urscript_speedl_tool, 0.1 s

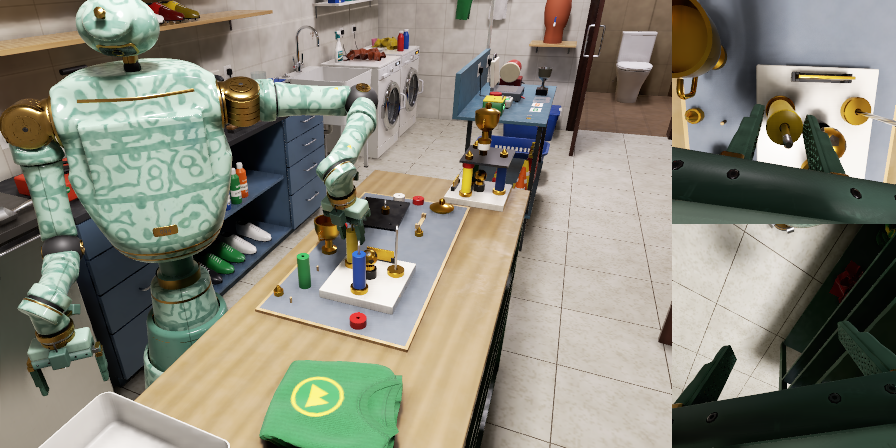R -595 774 770, 0 100 0, 95 0 32, 110. L 23 600 1074, 17 96 24, 82 0 -57, 42. Base. Camera 1581, -1 46 89, 100 3 0

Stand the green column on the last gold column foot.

speedl(in_tool([0.000, 0.000, 0.000, 0.00, 0.00, 0.00]), a=5) # right
rq_move(0) # right
speedl(in_tool([0.026, 0.002, -0.088, 0.00, 0.00, 0.00]), a=5) # left
rq_move(158) # left
set_base([0.000, 0.000, 0.00])
